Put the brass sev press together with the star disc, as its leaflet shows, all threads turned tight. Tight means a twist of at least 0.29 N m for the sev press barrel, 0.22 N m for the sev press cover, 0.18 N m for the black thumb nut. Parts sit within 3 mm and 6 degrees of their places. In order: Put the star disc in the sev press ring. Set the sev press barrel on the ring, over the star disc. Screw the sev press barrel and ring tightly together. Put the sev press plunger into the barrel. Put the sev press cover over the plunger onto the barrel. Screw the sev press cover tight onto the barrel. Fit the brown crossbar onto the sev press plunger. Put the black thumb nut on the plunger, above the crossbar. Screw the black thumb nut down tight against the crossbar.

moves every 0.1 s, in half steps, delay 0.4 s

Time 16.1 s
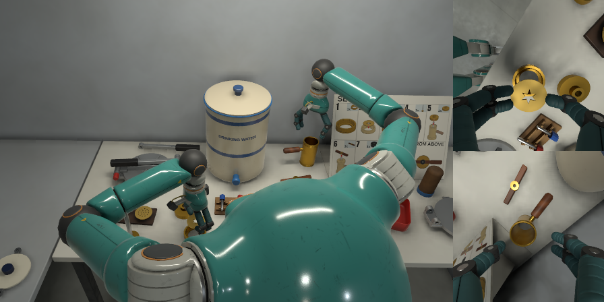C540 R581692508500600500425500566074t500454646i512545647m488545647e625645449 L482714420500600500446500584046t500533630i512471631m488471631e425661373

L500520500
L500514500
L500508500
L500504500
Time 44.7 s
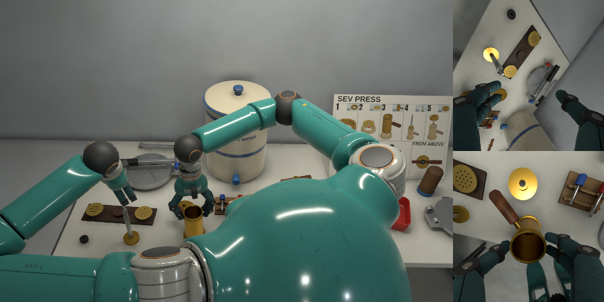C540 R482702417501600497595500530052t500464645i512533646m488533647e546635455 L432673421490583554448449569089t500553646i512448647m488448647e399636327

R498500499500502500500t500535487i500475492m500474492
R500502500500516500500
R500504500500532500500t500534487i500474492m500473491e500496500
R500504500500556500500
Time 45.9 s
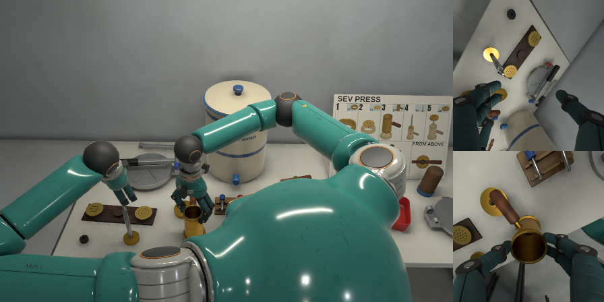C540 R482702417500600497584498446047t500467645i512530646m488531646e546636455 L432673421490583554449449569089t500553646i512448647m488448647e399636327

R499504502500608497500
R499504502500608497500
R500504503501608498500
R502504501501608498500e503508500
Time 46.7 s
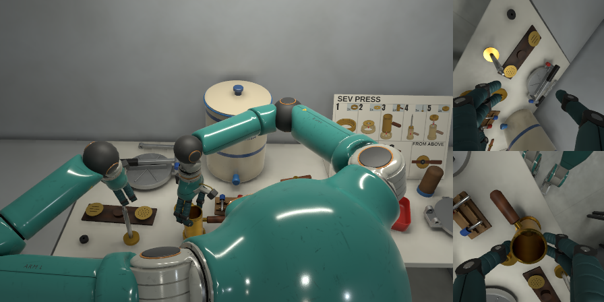C540 R481702417500600497442498419047t500467645i512530646m488531646e546640454 L432673421490583554448449569089t500553646i512448647m488448647e399636327

R502504501501608498500
R503504503500608497500
R503504503500608497500
R503504503500608497500e500512497
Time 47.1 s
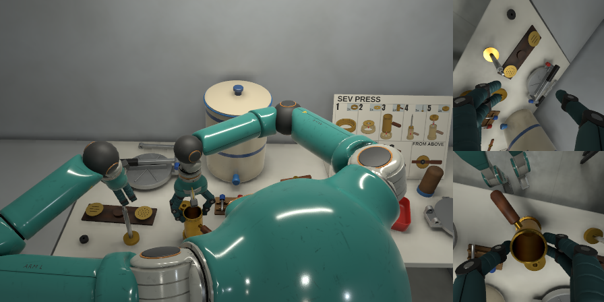C540 R481702417500600497401500487046t500467645i512530646m488531646e547642454 L432673421490583554448449569089t500553646i512448647m488448647e399636327

R503506500500608497500
R503506500500608497500
R504504501498608496500
R504504501498610496500
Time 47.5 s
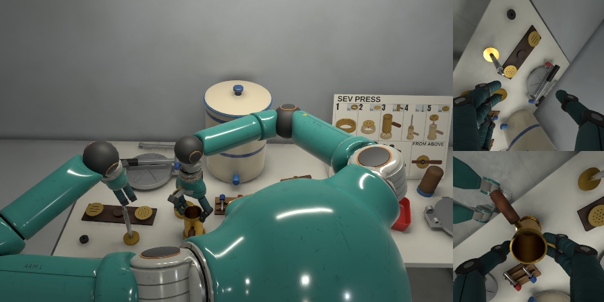C540 R481702417499600497422501562047t500467645i512530646m488531646e547645454 L432673421490583554448449569089t500553646i512448647m488448647e399636327

R503506500500610497500e501516496
R503506500500608497500
R503504500500600497500
R503504500498562499500
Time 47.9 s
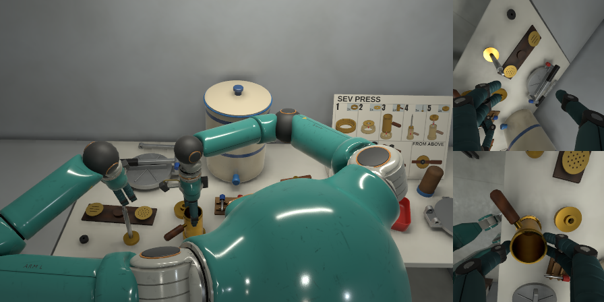C540 R481702417500600498492502600047t500467645i512530646m488531646e547648453 L432673421490583554448449569089t500553646i512448647m488448647e399636327

R503504500498522499500
hold
hold
R503504500500496500500t500518496i500486497m500486497
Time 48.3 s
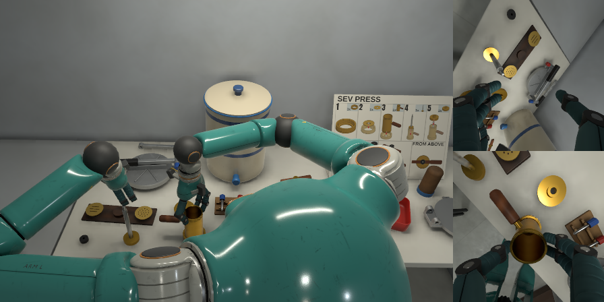C540 R481702417500600498562501579046t500467645i512530646m488531646e547652452 L432673421490583554448449569089t500553646i512448647m488448647e399636327

R503502500500492500500t500499500i500499500m500499500
R503502500499488502500t500499500i500501500m500501500
R503502500497480500500t500498500i500503500m500503500
R503500500498466499500t500498500i500504500m500504500
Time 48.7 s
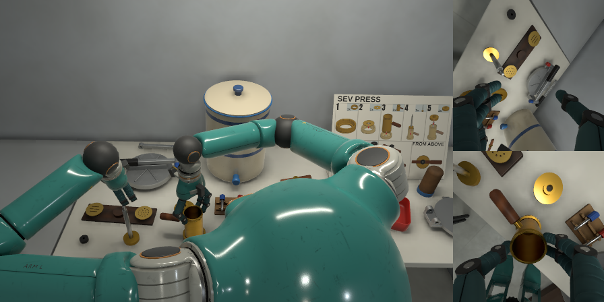C540 R481702417501600498565501576047t500467645i512530646m488531646e547652451 L432673421490583554448449569089t500553646i512448647m488448647e399636327

R500498500500448500500t500494500i500508500m500507500
R500498500500424503500t500494500
R500500500499402502500t500496500e502478507
R500500500499394502500t500499500m500502500
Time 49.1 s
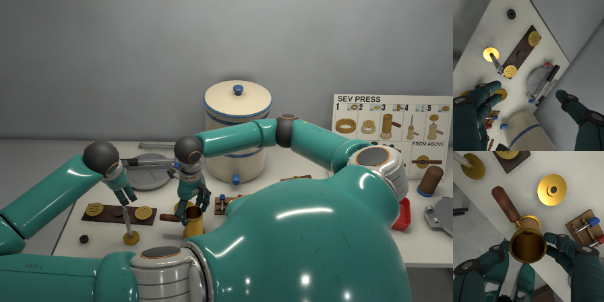C540 R482702417501600497554502584052t500463645i512533646m488533646e547652452 L432673421490583554448449569089t500553646i512448647m488448647e399636327

R500498500499392502500t500501500
R500500500499390502500
R499500502499392502500
R500500500499392502500
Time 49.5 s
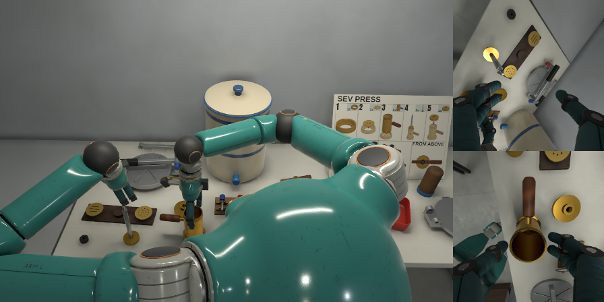C540 R482702417501600498495503600064t500458645i512540646m488539646e547649453 L432673421490583554449449569089t500553646i512448647m488448647e399636327

R500500500499392502500
R500500500500390503500
R500500500500390503500e499482504
R500500500499392502500
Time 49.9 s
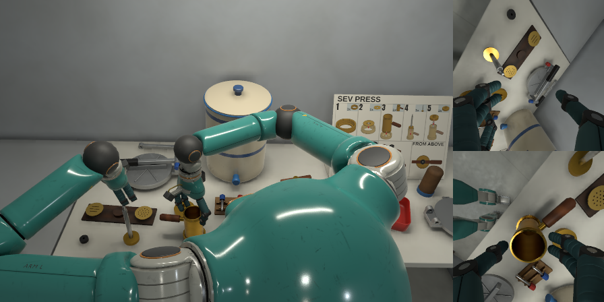C540 R481702417501600497424502565064t500459645i512540646m488539646e547646453 L432673421490583554449449569089t500553646i512448647m488448647e399636327

R498500499499392502500
R498500499499392502500
R500500500500390500500
R502500501499392502500
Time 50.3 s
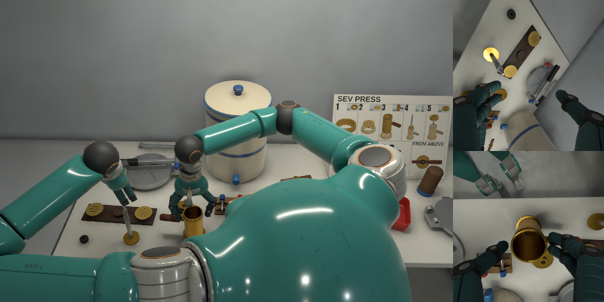C540 R482702417500600497401500487064t500459645i512540646m488539646e547643454 L432673421490583554448449569089t500553646i512448647m488448647e399636327

R500500500499392502500
R500500500500390503500e499486502
R500500500500398503500
R500500500500438500500
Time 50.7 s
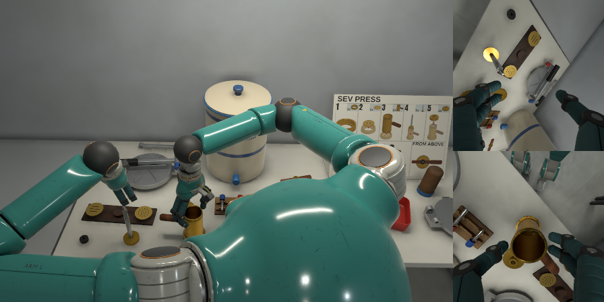C540 R481702417501600497442498419064t500459645i512540646m488539646e546640454 L432673421490583554449449569089t500553646i512448647m488448647e399636327

R500502500500478500500
R500500500
hold
Rt500504500i500496500m500496500
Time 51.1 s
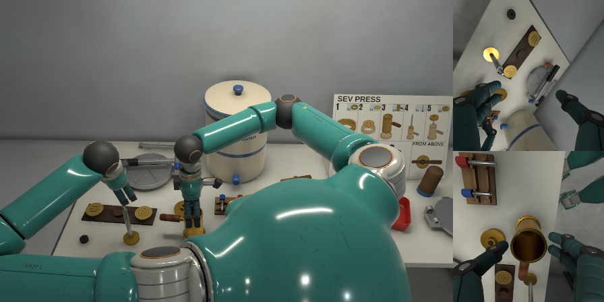C540 R482702417501600497513497401064t500459645i512540646m488539646e546638455 L432673421490583554449449569089t500553646i512448647m488448647e399636327

R500500500502500501500t500505500i500495500m500495500
R500500497502500504500t500505500
Rt500505500i500495500m500495500
Rt500505500i500495500m500495500
Rt500499500m500495500
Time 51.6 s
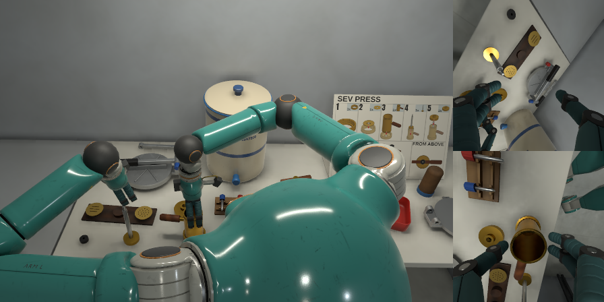C540 R482702417501600497518497402062t500459645i512539646m488539646e546638454 L432673421490583554449449569089t500553646i512448647m488448647e399636327

Rt500499500i500496500m500495500
Rt500506499m500497500
Rt500521496i500488498m500488498
Rt500532490i500479495m500479494
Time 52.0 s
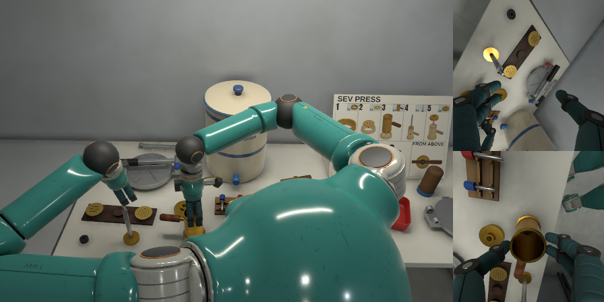C540 R482702417499600498518498402052t500464645i512533646m488533646e547638455 L432673421490583554449449569089t500553646i512448647m488448647e399636327

R500500500500502500500t500535487i500476493m500475492
R498502499500516500500t500535487i500474492m500473492
R500504497500532500500
R500504500500554500500
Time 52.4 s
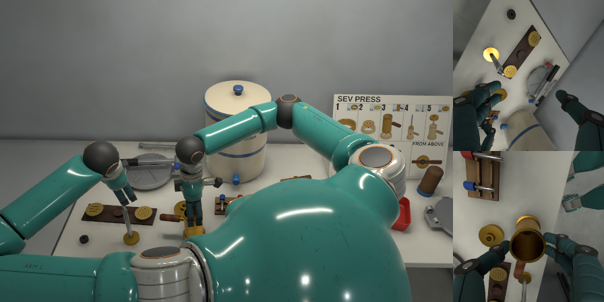C540 R482702417499600498518498402049t500465645i512531646m488531647e547638455 L432673421490583554448449569089t500553646i512448647m488448647e399636327

R500506500500576500500
R500506500500592500500
R500506500498598499500e501508498
R500506500498602499500
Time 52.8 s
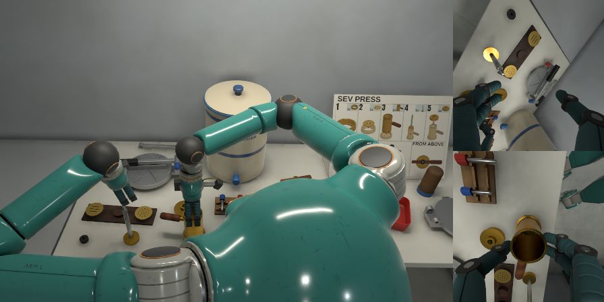C540 R482702417499600498505498400047t500467645i512531646m488531646e547639455 L432673421490583554449449569089t500553646i512448647m488448647e399636327

R500506500498604499500
R500506500498606499500
R500506503498604499500
R502506501498604499500
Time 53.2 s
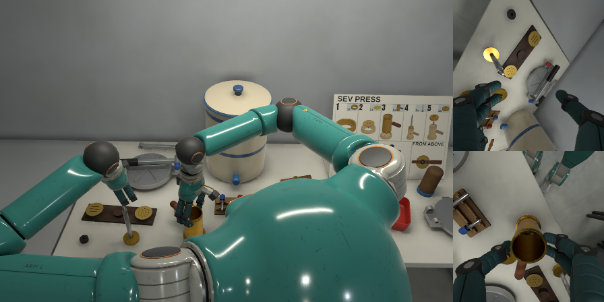C540 R482702417498600498444498417047t500467645i512531646m488531646e547641454 L432673421490583554449449569089t500553646i512448647m488448647e399636327

R502506501500604500500
R502506501500604500500e501512498
R502506501497604500500
R502506501497606500500
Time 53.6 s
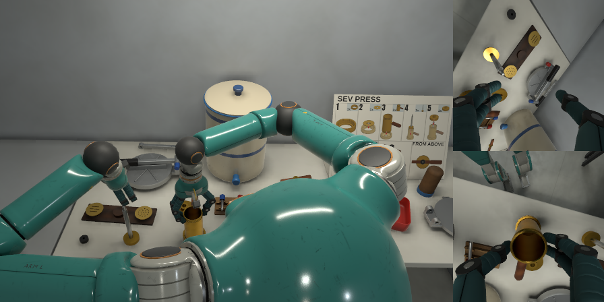C540 R481702417499600498402498480047t500467645i512531646m488531646e547644454 L432673421490583554448449569089t500553646i512448647m488448647e399636327

R502506501498604499500
R502506501498604499500
R502506501498604499500e501518496
R502506501498604499500
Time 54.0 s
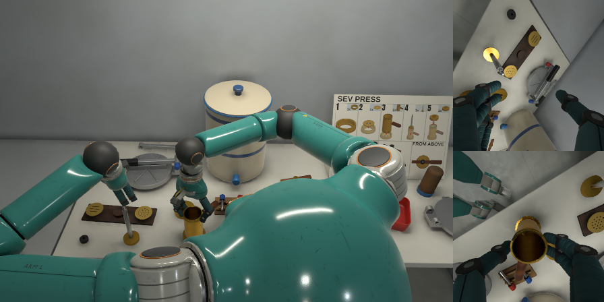C540 R481702417498600498416499555047t500467645i512531646m488531646e548647453 L432673421490583554448449569089t500553646i512448647m488448647e399636327

R502506501498604499500
R503506500497604500500
R503506500497598500500
R501506498497562500500e501512496
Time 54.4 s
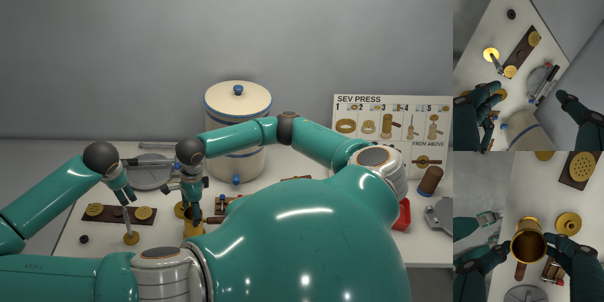C540 R481702417498600499480501598047t500467645i512531646m488531646e548651452 L432673421490583554448449569089t500553646i512448647m488448647e399636327

R501506498498522499500
hold
hold
R501500498 L503496500504508498500
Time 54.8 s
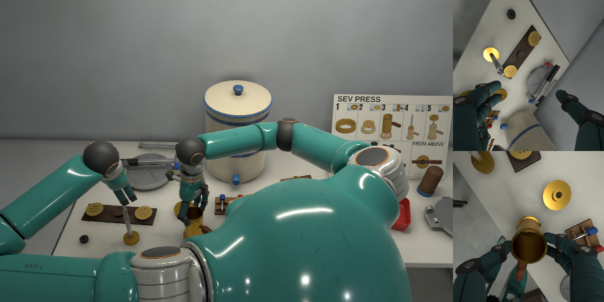C540 R481702417498600499553502585047t500467645i512531646m488531646e548655451 L432673421490583554449449569089t500553646i512448647m488448647e399636327

R501492498 L507494498508518497500
R500478497499496502500 L511492494512530495500
R498460499499490502500 L516490490518538492500
R500450500499474502500e496460510 L519492487525542487500
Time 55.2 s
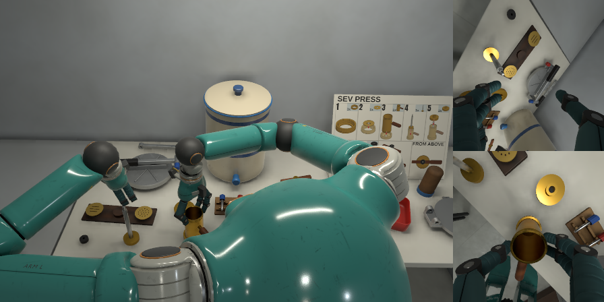C540 R481702417499600499560501580047t500467645i512531646m488531646e548655451 L432673421490583554449449569089t500553646i512448647m488448647e399636327

R503450500500456500500e498442514 L522498487532544485500
R504458498503434500500e498446511 L522504487537540485500
R504470498503418500500e499464507 L523506486540536484500
R504478498501412498500e500476506 L525510487544530485500
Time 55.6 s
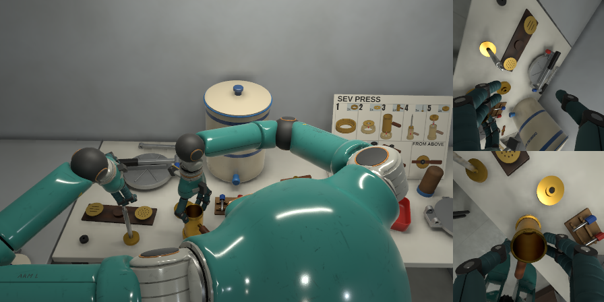C540 R482698417499600498558502582047t500467645i512531646m488531647e547653451 L435671420505578563461444573089t500553646i512448647m488448647e399635317

R504478498501412498500e500478506 L525510490546524490500e519582453
R505478497501410498500e502480504 L526514488551520496500e538646453
R505478497500410497500e502482504 L529518485555518500500e563680454
R505478497500408497500e500482503 L533524481559516509500e595688461
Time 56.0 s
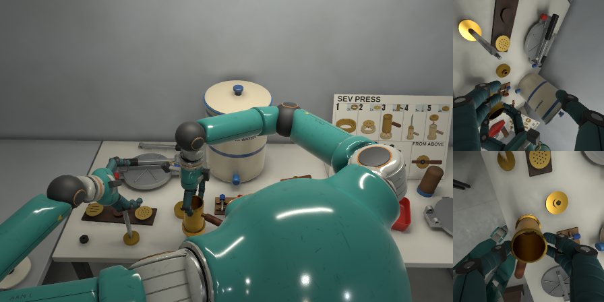C540 R482690416499600499514501599047t500467645i512531646m488531647e547643454 L441671418534557575475428565089t500553646i512448647m488448647e401634302

R507478498501406498500e502482504 L537528479564512518500
R507478498500410500500e503482503 L542534479567508529500
R506480500501418498500t500533488m500472491e503466505 L545540478569502536500
R503484500501436498500e502458504 L547544477570500545500
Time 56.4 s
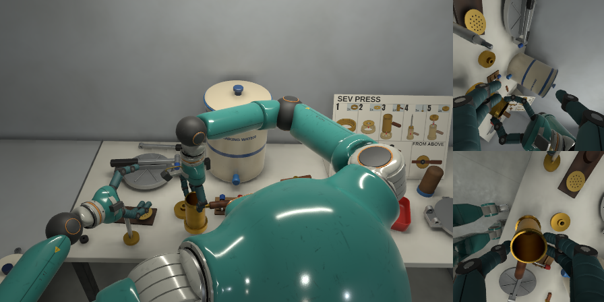C540 R484686416500600499449500586047t500467645i512531646m488531647e547639454 L447673415548525584481409537089t500553646i512448647m488448647e409661292

R501490498498458499500e502476501 L547548477569500552500
R501492498498478499500e502490501 L542550479565500559500
R500496500500492500500e500498500 L537552479559502567500
L531552479549506574500
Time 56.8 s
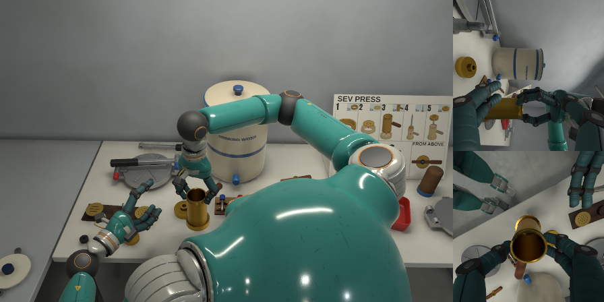C540 R485682416500600500406500535047t500467645i512531646m488531647e547634455 L455680410552493585502400490089t500553646i512448647m488448647e440696288

L526550483541508578500
L517550486533510571500
L509548489524512563500
L504542493518510550500
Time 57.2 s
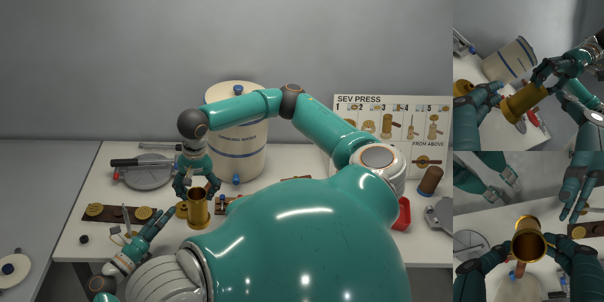C540 R485681416500600500401500515047t500467645i512531646m488531647e547631456 L464691405559478578541426447089t500553646i512448647m488448647e462708292

L500532494511508533500
L500518497506506518500
hold
hold
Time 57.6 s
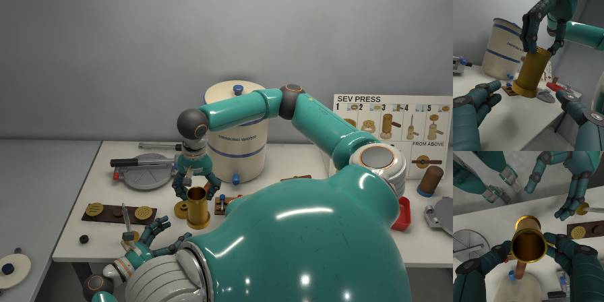C540 R485681416500600500401500515047t500467645i512531646m488531647e547631455 L469702402572495569565472430089t500553646i512448647m488448647e459707294

L500500500
hold
hold
hold
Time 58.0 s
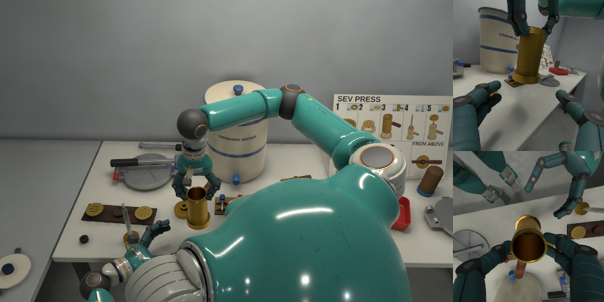C540 R485681416500600500401500515047t500467645i512531646m488531647e547631455 L469706401575503566566487426089t500553646i512448647m488448647e457707295

L506500505t500498500i500501500m500502500
L512500513t500497500i500502500
L520500523t500494500i500505500m500505500
L525500529t500499500i500501500m500501500
L529500531t500497500i500503500m500504500
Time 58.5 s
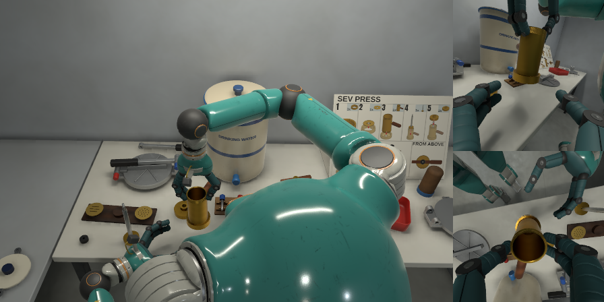C540 R485681416500600500401500515047t500467645i512531646m488531647e547631455 L469706401575503566566486426089t500553646i512448647m488448647e457707295

L531500532t500501500i500501500m500501500
L530500529t500497500i500504500m500504500
L527502524t500501500i500499500m500499500
L524500521
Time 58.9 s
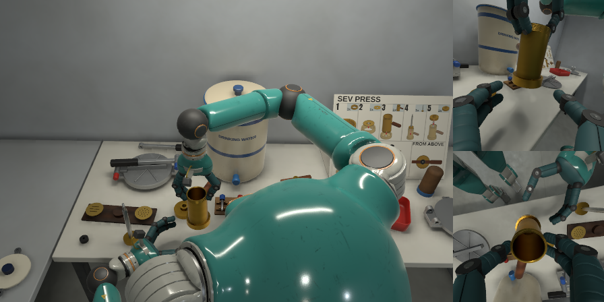C540 R485681416500600500401500515047t500467645i512531646m488531647e547631455 L473707406575503566566486426081t500549646i512451647m488451647e458708298

L520500517
L514500512
L509500508
hold
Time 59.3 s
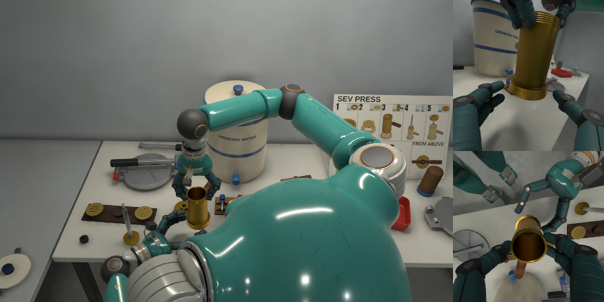C540 R485681416500600500401500515047t500467645i512531646m488531647e547631455 L479707412575503566566486426078t500548646i512453647m488453647e459709303

hold
hold
Lt500492500i500508500m500509500
Lt500488500i500512500m500512500
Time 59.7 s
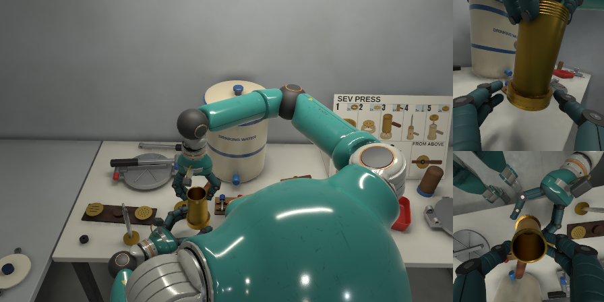C540 R485681416500600500401500515047t500467645i512531646m488531647e547631455 L483707415575503566566486426081t500550646i512451647m488451647e460710305

Li500512500m500512500
Lt500498500i500512500m500512500
Lt500496499i500504500m500503500
Lt500482496i500513498m500510498
Lt500468491i500522495m500518495
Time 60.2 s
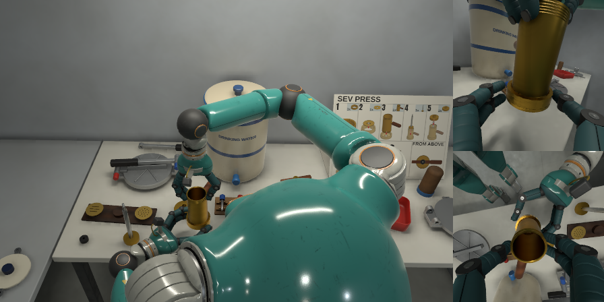C540 R485681416500600500401500515047t500467645i512531646m488531647e547631455 L483707415575503566566486426069t500544646i512457647m488458647e460710306

Lt500466490i500527493m500521494
Lt500466490i500535492m500518495
Li500539491m500511497
Lm500505499
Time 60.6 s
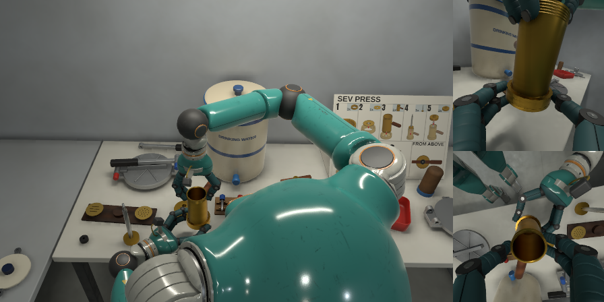C540 R485681416500600500401500515047t500467645i512531646m488531647e547631455 L483707415575503566566486426060t500541645i512460647m488467646e460710305

hold
hold
R503496497500512497500
R503496497498526499500
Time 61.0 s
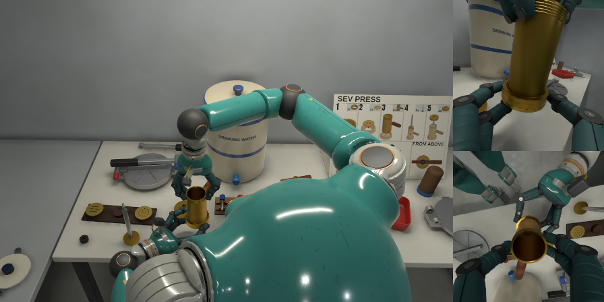C540 R485681416499600500401499516047t500467645i512531646m488531647e547631456 L483707415575503566566487426045t500534644i512456646m488489640e461710305

R503496497498532499500
R504496498498532499500
R503496497500522497500 Lt500471491i500542490
hold
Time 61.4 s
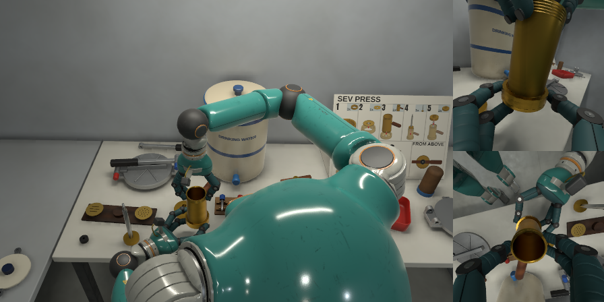C540 R485681416500600500402500522047t500467645i512531646m488531647e547631455 L483707415575503566566487426044t500534644i512455647m488491640e461710305

R501496498
hold
R503496497498504499500
R503496497498512499500
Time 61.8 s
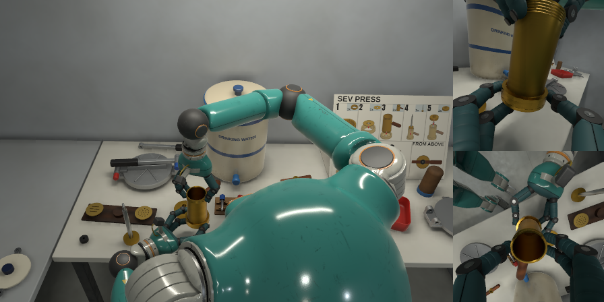C540 R485681416500600500408500539047t500467645i512531646m488531647e547631456 L483707415576503565565487425044t500534644i512455647m488491640e460710306

R501496498498518499500
R503496500498514499500
hold
hold
hold
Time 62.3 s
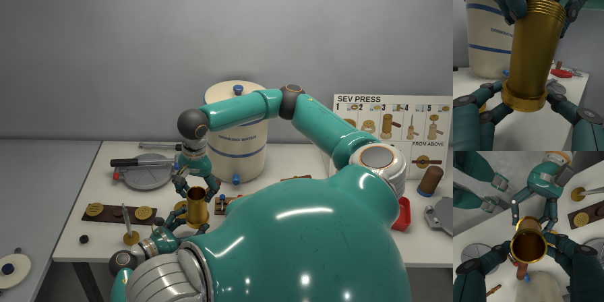C540 R485681416500600500409500541047t500467645i512531646m488531647e547631455 L483707415576503565564487425044t500534644i512455647m488491640e460710306

Lt500485497i500522497
Lt500499500i500500501
L494502500t500501500i500499500m500498500
Lt500503500i500498500m500497500
L494500498t500503500i500497500m500495501
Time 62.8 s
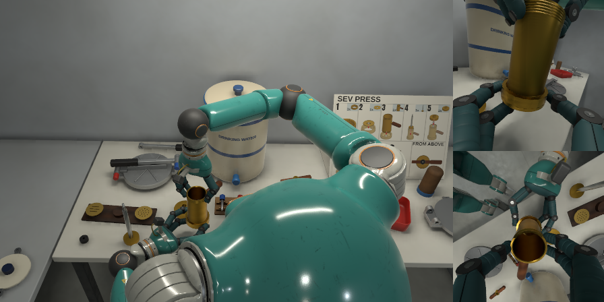C540 R485681416499600500411500545047t500467645i512531646m488531647e548631456 L483707415576503565564487425044t500534644i512455647m488491640e460710306

L491498492t500507500i500492499m500485503
L483498486500498500500t500516500i500484499m500466506
L477500480t500517500i500488499m500466505
L473500476t500511500i500494499m500474502
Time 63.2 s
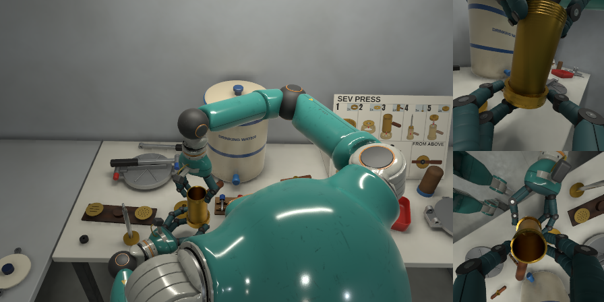C540 R485681416500600500411500546047t500467645i512531646m488531647e548631456 L482707415575503566565486426050t500538645i512453648m488489640e460710305

L470498474t500502500i500502499m500487500
L473498476i500505500m500494500
L476500479i500506500e498496487
L482500484i500506500
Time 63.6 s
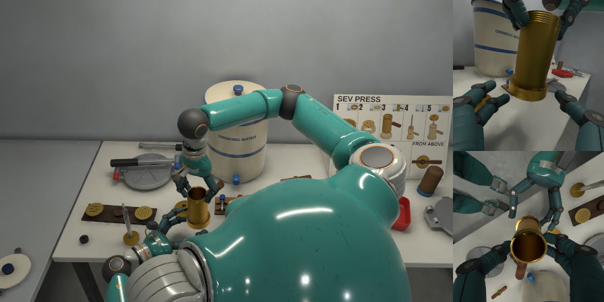C540 R485681416500600499412500547047t500467645i512531646m488531647e548631456 L478707411575503566566486426089t500554645i512439647m488457647e459709303

L491500489m500499500
L494500495
hold
hold
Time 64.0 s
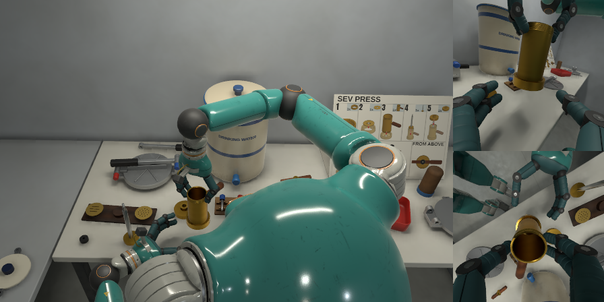C540 R485681416500600499412500547047t500467645i512531646m488531647e547631456 L473706406575503566566486426090t500554645i512444646m488449646e458708299

hold
R498490499502486501500 L492498493t500496500i500505500m500505500
R498484499500470500500 L481498486500498500500t500488500i500513500m500512500
R500480500501448498500 L462494480500490503500i500513500m500512500
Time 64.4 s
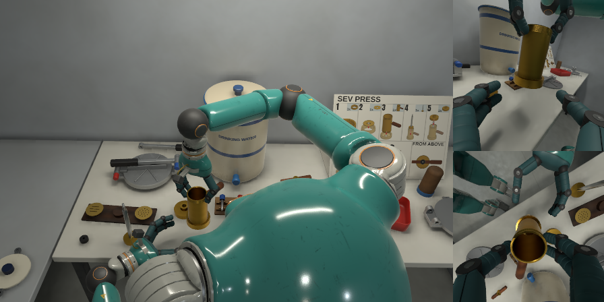C540 R485681416500600499412501547047t500467645i512531646m488531647e548631456 L471706405575503566566486426089t500554645i512447646m488448646e457708298

R501482498501426498500 L445488481500482506500t500491500i500513500m500512500
R501486498500410500500 L430480487500470506500t500495500i500512500m500512500
R500492500498400499500 L419474493502460507500t500496500i500512500m500512500
R502498501500396497500t500532489i500473491m500471490 L413470499502454510500t500491500i500505500m500505500
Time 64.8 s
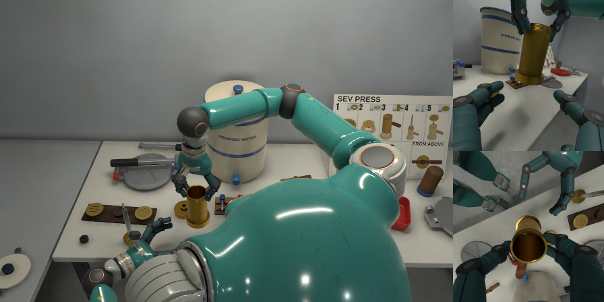C540 R485679416500600499405500532047t500467645i512531646m488531647e547630455 L468706403574503568567486427075t500547645i512455646m488456646e457707297

R500502500501394498500 L412468503502452513500t500488500i500505500m500505500
R500506500500394500500e502500501 L419472504501454511500t500497500
R500508500500394500500 L431474504501460508500t500489498i500512498m500513498
R500510500500396500500 L448480502502470507500t500498500i500501500m500501500
